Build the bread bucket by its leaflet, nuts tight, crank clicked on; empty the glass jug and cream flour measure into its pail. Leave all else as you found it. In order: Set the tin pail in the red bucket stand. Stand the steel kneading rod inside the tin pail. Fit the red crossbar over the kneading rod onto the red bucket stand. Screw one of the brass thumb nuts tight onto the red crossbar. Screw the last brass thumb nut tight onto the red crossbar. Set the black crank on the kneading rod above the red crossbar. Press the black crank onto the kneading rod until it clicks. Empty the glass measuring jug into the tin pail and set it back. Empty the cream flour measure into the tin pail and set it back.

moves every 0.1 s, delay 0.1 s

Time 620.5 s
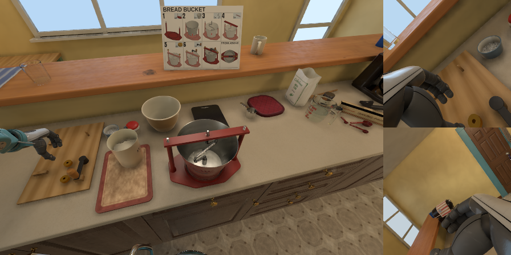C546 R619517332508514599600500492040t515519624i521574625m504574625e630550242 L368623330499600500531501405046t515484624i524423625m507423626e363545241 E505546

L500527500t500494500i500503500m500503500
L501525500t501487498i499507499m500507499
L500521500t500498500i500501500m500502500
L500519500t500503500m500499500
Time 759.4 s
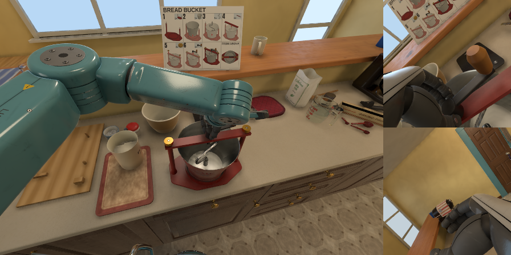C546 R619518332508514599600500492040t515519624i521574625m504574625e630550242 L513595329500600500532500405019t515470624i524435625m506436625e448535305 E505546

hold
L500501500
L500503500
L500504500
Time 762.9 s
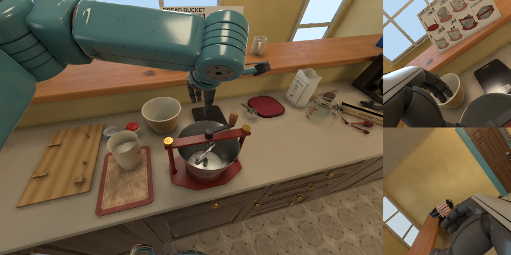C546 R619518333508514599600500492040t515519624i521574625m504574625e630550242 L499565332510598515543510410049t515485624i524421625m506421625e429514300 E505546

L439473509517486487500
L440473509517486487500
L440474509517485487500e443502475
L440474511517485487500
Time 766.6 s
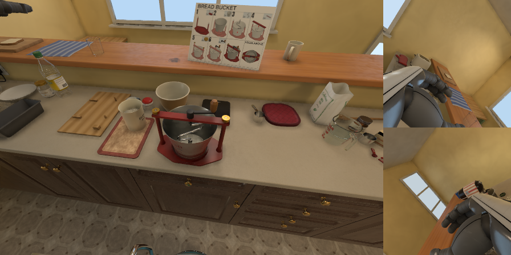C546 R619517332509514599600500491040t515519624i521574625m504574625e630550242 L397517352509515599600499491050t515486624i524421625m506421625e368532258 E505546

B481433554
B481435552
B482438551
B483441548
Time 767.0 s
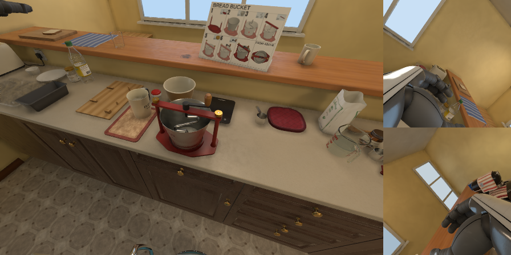C546 R619517332509514599600500491040t515519624i521574625m504574625e630550242 L397517352509515599600499491050t515486624i524421625m506421625e368532258 E505546

B484446545
B485450541
B487455536
B488461531
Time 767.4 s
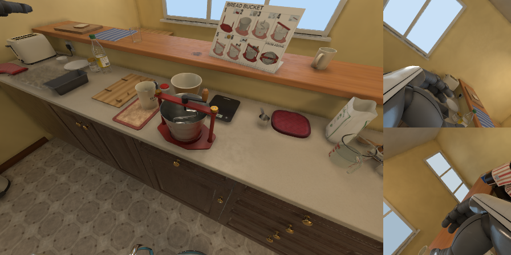C546 R619517333508514599600500491040t515519624i521574625m504574625e630550242 L397517352509515599600499491050t515486624i524421625m506421625e368532257 E505546

B490468527
B492474522
B494481516
B496488510
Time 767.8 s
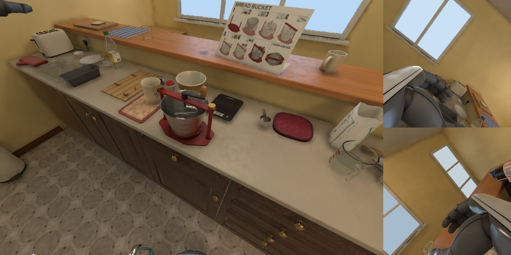C546 R619517333508514599600500492040t515519624i521574625m504574625e630550242 L397517352509515599600499491050t515486624i524421625m506421625e368532258 E505546

hold
hold
hold
hold
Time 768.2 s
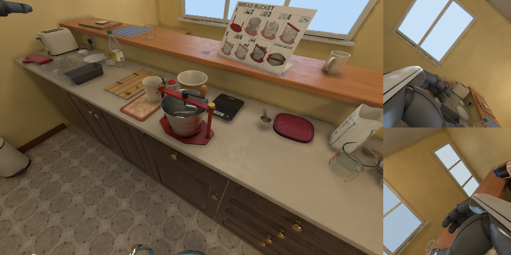C546 R619517332508514599600500492040t515519624i521574625m504574625e630550242 L397517352509515599600499491050t515486624i524421625m506421625e368532257 E505546

hold
hold
R500503501e499508503 L500504500e500507502
R499509501e497521508 L499510501e500517504
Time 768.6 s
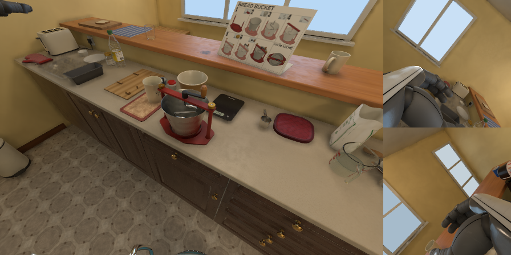C546 R619517332508514599600500492040t515519624i521574625m504574625e630551242 L397517352509515599600499491050t515486624i524421625m506421625e368533258 E505546

R500517501e495533511 L500516502e500526506
R500522501e494540513 L500521502e500532506
R500527501e493545513 L501527501e500535505
R500530501e492547513 L500530500e499535504
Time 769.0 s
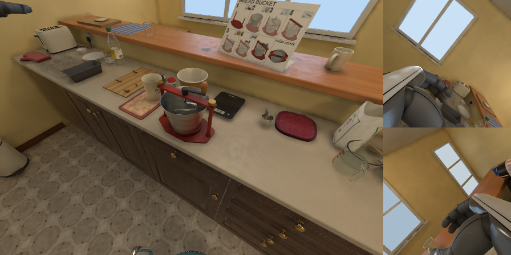C546 R619518331508514599600500492040t515519624i521574625m504574625e627560245 L397518351509515598600499491050t515486624i524421625m506421625e368539258 E505546

R500528501e491544513 L499528500e500533504
R500524500e492539513 L500524500e500529504
R500523500500500500500e492538513 L500523500e500528504
R500523500e491538514 L500522500e500528505
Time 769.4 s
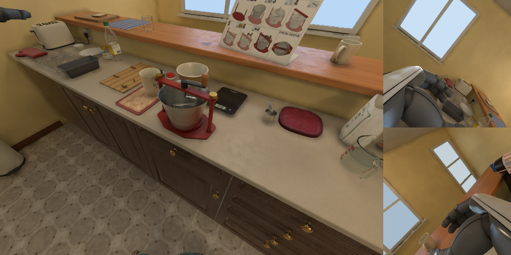C546 R619520329508514599600500492040t515519624i521574625m504574625e624567248 L397519348509515599600499491050t515486624i524421625m506421625e367542257 E505546

R500522501e491536515 L499522501499500500500e500528505
R500522501e489538516 L500523501e500528504
R500522500e488538516 L500523500500500500500e500528504
R500521499e488536517 L500521499e500527504
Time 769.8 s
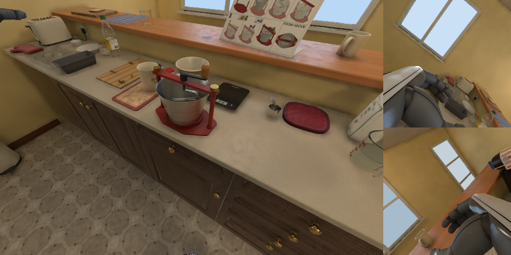C546 R619519326508515599600500492040t515519624i521574625m504574625e621570250 L397519346509516598600499491050t515486624i524421625m506421625e367542256 E505546

R500521499e485537520 L500520499e500528505
R500519500e483536524 L500518499e501529507
R500514500e482530526 L500514500e502528508
R500506499e480521523 L500507499501500500500e502521507
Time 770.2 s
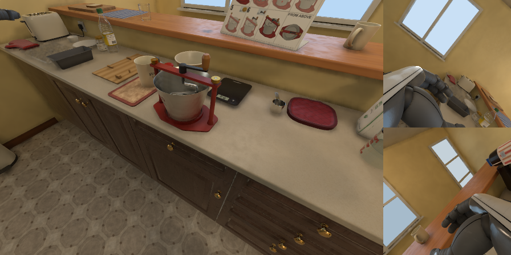C546 R618518322508515599600500492040t515519624i521574625m504574625e613578257 L396518341509515598600499491050t515486624i524421625m506421625e367546255 E505546

R500501498e484511514 Le502511504
hold
hold
hold
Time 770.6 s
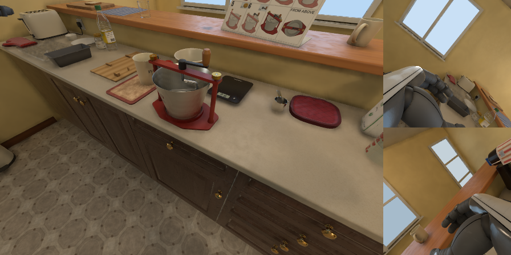C546 R618517321508514599600500492040t515519624i521574625m504574625e609579260 L396517340509514599600499491050t515486624i524421625m506421625e368547255 E505546

hold
E497499
R500500500 E479493
L500500500 E449482
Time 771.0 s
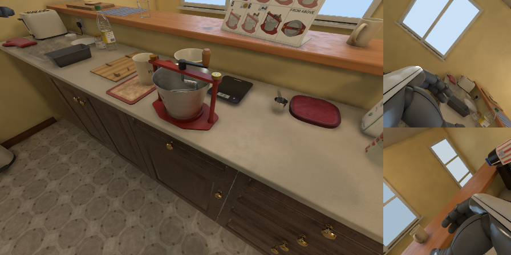C546 R617517322507514599600500493040t515519624i521574625m504574625e608579261 L395517340508515599600499492050t515486624i524421625m506421625e367547254 E504546

E418471
E400464
E402465
E425473
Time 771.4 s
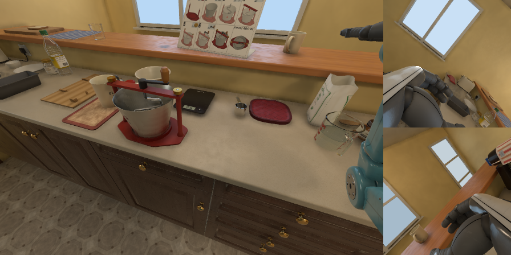C539 R578520355474514596597500526040t515519624i521574625m504574625e590582294 L363520298475515596597499526050t515486624i524421625m506421625e365550208 E485539

hold
hold
hold
hold
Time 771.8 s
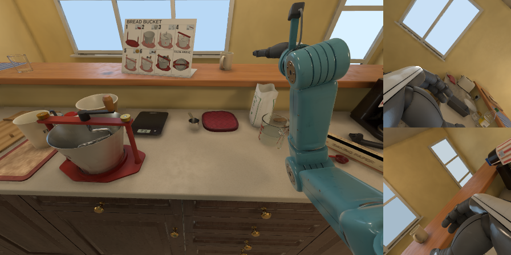C535 R551522368456514589590500544040t515519624i521574625m504574625e574584310 L351522270456515589590499544050t515486624i524421625m506421625e370552182 E474535

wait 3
Rt500499501i500502500
Rt500488502i501516499m500508500
Rt499469498i500531495m500523498
Rt500455488i500547485m500542491
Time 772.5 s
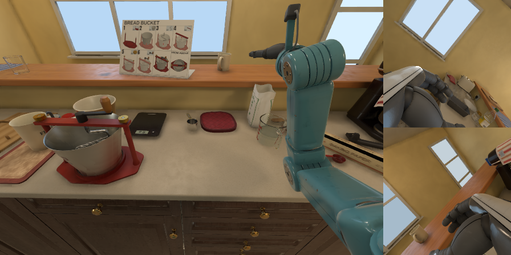C535 R550522368455514588589500545052t515513625i521583625m504578625e574584311 L351522269456515589589499545050t515486624i524421625m506421625e370552181 E473535

Rt500456482m500546485
Rt500471483i500526486m500533486
Rm500518489
Rt500496495i500506496
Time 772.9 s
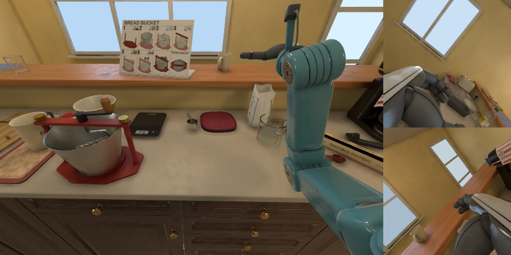C535 R550522368455514588589500545096t515465608i521628609m504627610e574584311 L351522269456515589589499545050t515486624i524421625m506421625e370552181 E473535

hold
R503503501500498500500t500504504i500495504m501494505
R510509504499495499500t500511509i500488509m501489510
R519518506498489498500t500512509i500487510m500489510
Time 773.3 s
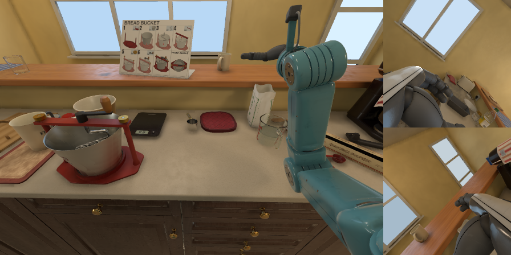C535 R552524369453515587588500548096t515467610i521625611m504625613e575586309 L351522269456515589589499545050t515486624i524421625m506421625e370552181 E473535

R529527508498483496500t500510508i500488509m500489509
R536534509497479495500t500507504i500496503m500494503
R541538511497477495500i500495503m500494503
R542539512497475495500t500504502
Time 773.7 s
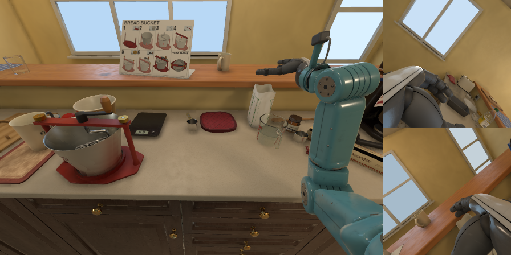C535 R564538372431523569570497571096t515478618i521615619m504615620e585597296 L351522269456515589590499545050t515486624i524421625m506421625e370552181 E473535

R542539512497475495500t500500501m500498501
R542539512496475495500t501507502i500489504m500494502
R541540513496475495500t500497498i500500501m500500501e519486499
R539538513497476495500t500501500m500501500
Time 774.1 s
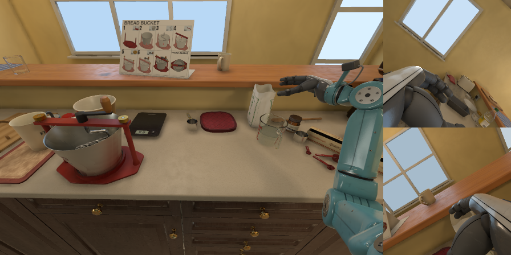C535 R581554376413531539540498592096t515483620i521607622m504610622e594595290 L351522269456514589590499545050t515486624i524421625m506421625e370552181 E473535

R536536512497477495500i500505498
R531531510497481496500
R523523507498486497500
R514515505499491498500
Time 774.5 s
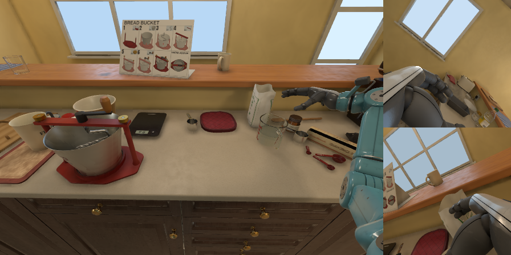C535 R594567379407536512512499599096t515482619i521612621m504613622e601582295 L351522269456514589590499545050t515486624i524421625m506421625e370552181 E473535

R506507502
R502503501
hold
hold
hold
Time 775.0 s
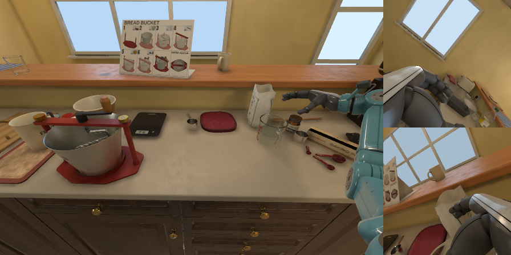C535 R596569380407537508509500600096t515482619i521612620m504613621e602579296 L351522269456515589589499545050t515486624i524421625m506421625e370552181 E473535

hold
R499510500
R498520500
R497528500
R496531500500500499500
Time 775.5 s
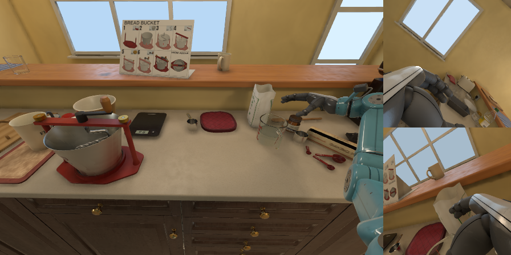C535 R595573380407537509509500600096t515482619i521612620m504613621e601581296 L351522269456515589589499545050t515486624i524421625m506421625e370552181 E473535

R496533500
R496533501
R496533501
R496533500499500500500
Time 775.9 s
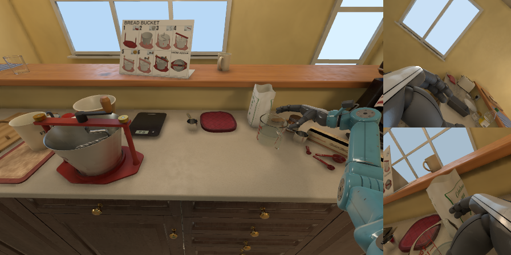C535 R594586380408538509509499600096t515482619i521612620m504613621e598587294 L351522269456515589589499545050t515486624i524421625m506421625e370552181 E473535

R496531500
R495529500
R491521501
R488513501
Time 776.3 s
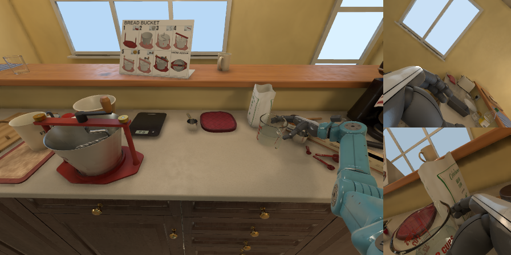C535 R592599380408537508509500600096t515482619i521612620m504613621e596591293 L351522269456515589589499545050t515486624i524421625m506421625e370552181 E473535

R486506501
R486504501
R491501501
hold
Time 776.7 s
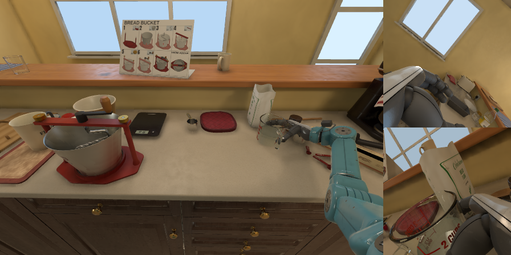C535 R586603380408538508509500600096t515482619i521612620m504613621e593595292 L351522269456515589589499545050t515486624i524421625m506421625e370552181 E473535

R500500500
Rt500502501i500498501m500498501
Rt500507504i500493504m500492504
Rt500511505i500489505m500488504
Rt500511504i500499501m500489503
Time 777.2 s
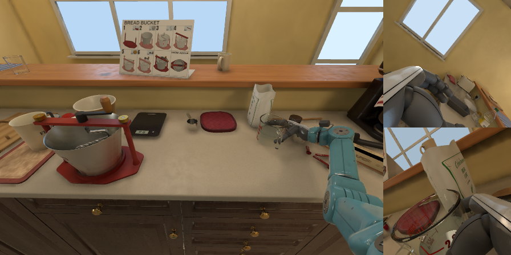C535 R586603380408538508509500600096t515483620i521611621m504611623e592595291 L351522269456515589589499545050t515486624i524421625m506421625e370552181 E473535

Rt500506501i500502498m500490500
Rt501513503i500491503m500497500
Rt501527504i499477506m500492501
Rt501540502i499470506m500487501
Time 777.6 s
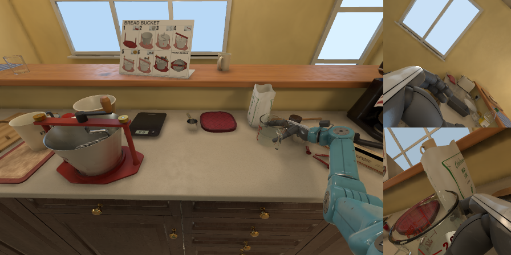C535 R586603380408538508509500600096t515491624i521606624m504601625e592595291 L351522269456515589589499545050t515486624i524421625m506421625e370552181 E473535

Rt501540502i499473505m500487501
Rt502545501i499470504m500483499
hold
hold
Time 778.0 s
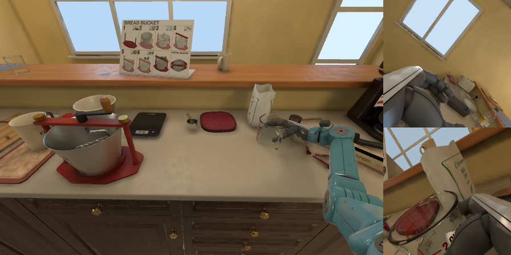C535 R586603380408537508509500600094t514492624i521603625m504599626e592595292 L351522269456515589589499545050t515486624i524421625m506421625e370552181 E473535

R499493500
R499485500
R500473500
R501463499
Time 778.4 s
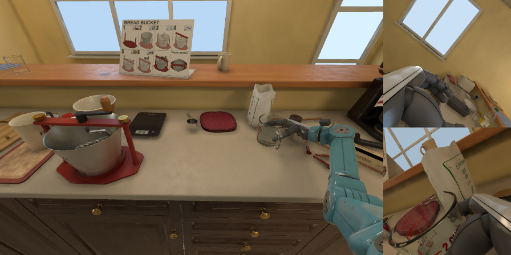C535 R585601380408538508509501600093t511492624i520602625m503599625e592595291 L351522269456515589589499545050t515486624i524421625m506421625e370552181 E473535

R501454499t507545502
R501451499
R501449498
R500450498
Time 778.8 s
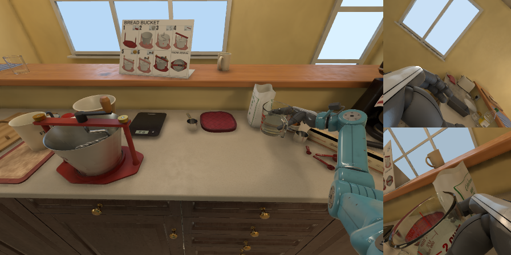C535 R586585380408538508509501600094t511492624i520602625m503599625e595591293 L351522269456515589589499545050t515486624i524421625m506421625e370552181 E473535

R500451498t508545502i500473504
R500452498501500500500
R498452497
R493453495
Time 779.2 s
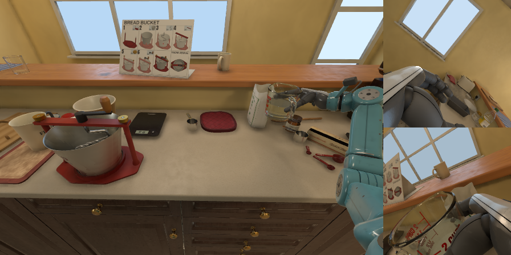C535 R585562380408538509509500600094t513492624i521603625m503599625e599581297 L351522269456515589589499545050t515486624i524421625m506421625e370552181 E473535

R481460490
R469469485
R460481480
R456489478
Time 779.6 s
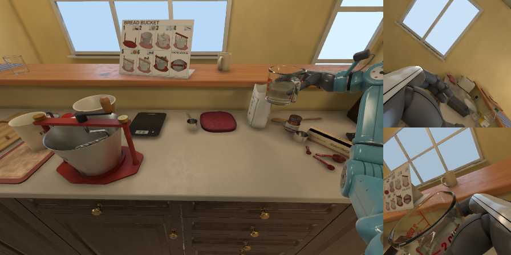C535 R578549376408538509509500600094t513492624i521603625m503599625e599580298 L351522269456515589589499545050t515486624i524421625m506421625e370552181 E473535

R454494478
R454495478
R454495478
R454495478
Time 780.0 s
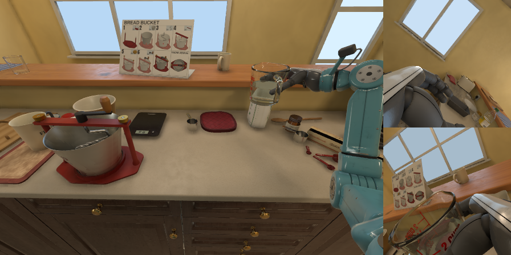C535 R557546366408538509510500600094t513492624i521603625m503599625e594589296 L351522269456515589589499545050t515486624i524421625m506421625e370552181 E473535

R454495478500498501500
R453496477
R454495477e488505505
R454495478t508544502i499473504e487503507
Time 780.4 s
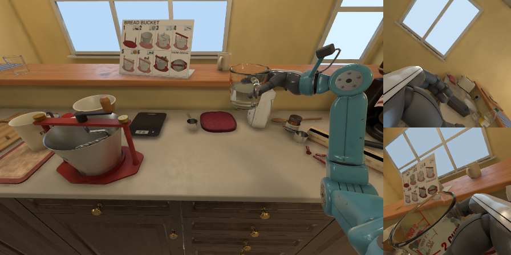C535 R537545357408538508508500600094t513492624i521603625m503599625e590592296 L351522269456515589589499545050t515486624i524421625m506421625e370552181 E473535

R454494478e487500509
R454495479500499500500e487498511
R454495485e484495515
R454495492
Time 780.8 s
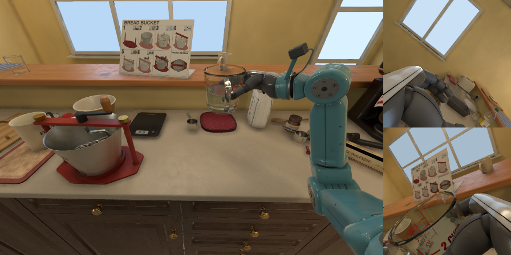C535 R517543348408538507508499600094t515492624i520603625m503599625e584592301 L351522269456515589589499545050t515486624i524421625m506421625e370552181 E473535

R452495496
R450495495
R447495490t505544501i499473504m501483500
R446495486499499500500
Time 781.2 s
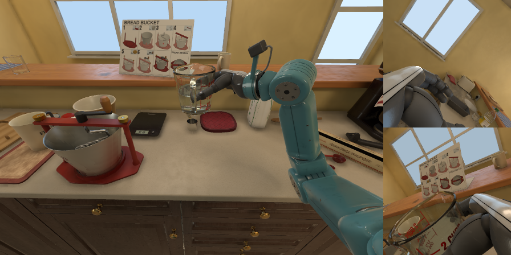C535 R499542347408538507508500600094t515492624i520603625m503599625e575589307 L351522269456515588589499545050t515486624i524421625m506421625e370552181 E473535

R446496481
R448498478498500501500
R451501474497501501500
R456503471496501501500
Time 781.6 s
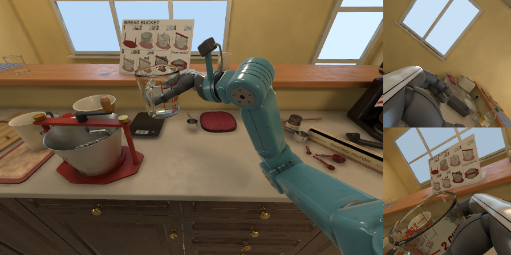C535 R474542338408538506507502600094t514492624i519603625m503599626e552586313 L351522269456515588589499545050t515486624i524421625m506421625e370552181 E473535

R461504469496501501500
R465505469495501501500t504544501m502482500
R468507470494501501500e466498495
R468507472494501501500e475491499
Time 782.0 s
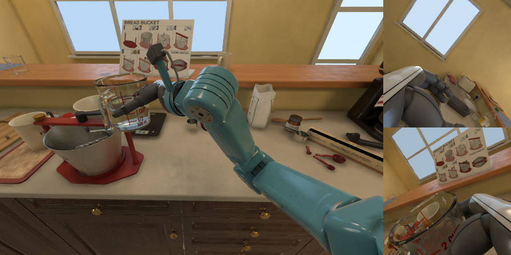C535 R458544326407537505509509599094t514492624i519604624m503599626e536585312 L351522269456515588589499545050t515486624i524421625m506421625e370552181 E473535

R465507476494502501500e481481505
R460507481494502501500e482474508
R458508483494502501500e481471507
R458507484494501501500e478472504
